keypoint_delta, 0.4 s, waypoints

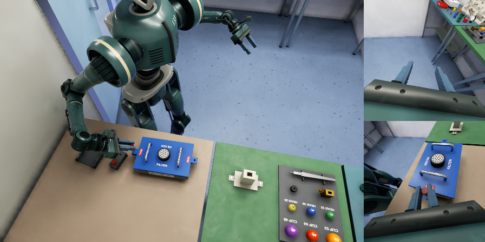R -239 875 454, 72 65 23, 31 0 -95, 15. L 352 836 1011, 65 57 -50, -61 -1 -79, 57. Base. Camera 1840, -2 83 55, 100 3 0

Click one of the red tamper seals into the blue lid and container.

R501514502504501484495500512 L501499500498501500499501500 B500499500
